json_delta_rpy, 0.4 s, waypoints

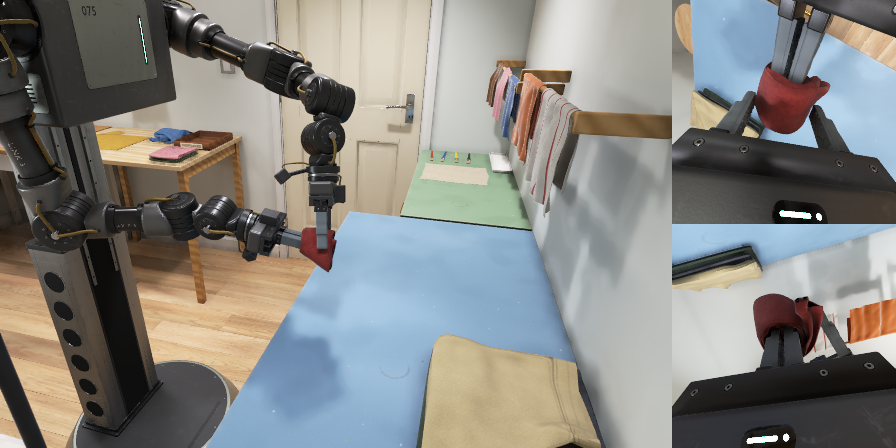R 580 -74 997, 97 11 -21, -10 99 3, 4. L 603 -63 1003, 10 -32 -94, -18 93 -33, 72. Base. Camera 839 -821 1410, -24 87 -42, 96 27 0

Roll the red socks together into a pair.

{"right": {"position": {"x": 0.1, "y": -0.6, "z": 0.2}, "rotation": {"roll": -0.2, "pitch": -0.2, "yaw": 0.4}, "grip": 0.00}, "left": {"position": {"x": -5.0, "y": -11.8, "z": -26.0}, "rotation": {"roll": -0.2, "pitch": 0.1, "yaw": 0.1}}, "base": {"forward": -0.1, "left": 0.0, "turn_left": -0.1}}
